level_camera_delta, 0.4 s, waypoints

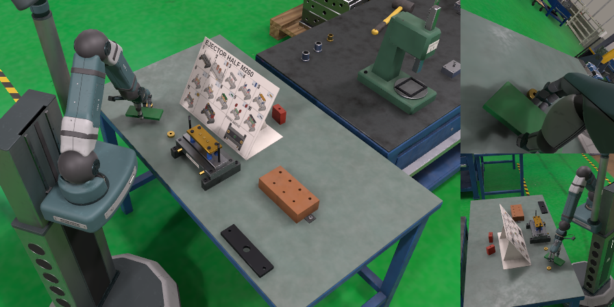R -351 1365 1537, 1 100 1, 20 -2 98, 50, tips 15 15 124, 24 79 126, 6 80 125. Base. Camera 1411, 0 72 69, 100 1 0

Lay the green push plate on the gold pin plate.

R545396478500511500485t502532492i499484498m499484496 B500500500
